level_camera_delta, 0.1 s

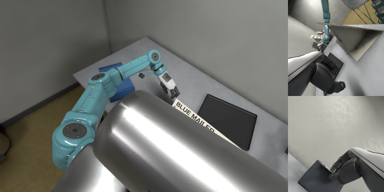R 745 762 248, 60 57 56, 41 -82 39, 4, tips 15 36 125, 21 54 126, 4 55 126. L 147 705 571, 23 97 7, -68 11 73, 30, tips 15 -24 124, 21 -69 126, 4 -70 125. Base. Camera 1622, 1 79 62, 100 -1 0

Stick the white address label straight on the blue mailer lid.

R500501500500500500496t503522490i498483493m501492495 L500500500500500500499t500500500i500500500m500500500 B500500500
